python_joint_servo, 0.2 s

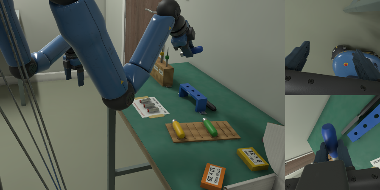R joints -6 22 117 -4 -96 69, 634 -168 1033, 69 1 -73, -66 -42 -63, 24. L joints 23 9 96 1 -103 159, 469 376 776, 4 0 -100, 2 -100 0, 94. Torso joints 640. Base. Camera -262 -765 1347, 66 61 -43, 70 -72 5
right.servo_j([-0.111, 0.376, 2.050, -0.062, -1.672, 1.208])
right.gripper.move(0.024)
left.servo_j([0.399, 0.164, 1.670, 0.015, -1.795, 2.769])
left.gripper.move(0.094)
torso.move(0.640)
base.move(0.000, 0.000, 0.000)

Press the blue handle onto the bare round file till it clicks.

right.servo_j([-0.252, 0.376, 2.018, -0.208, -1.556, 1.120])
right.gripper.move(0.000)
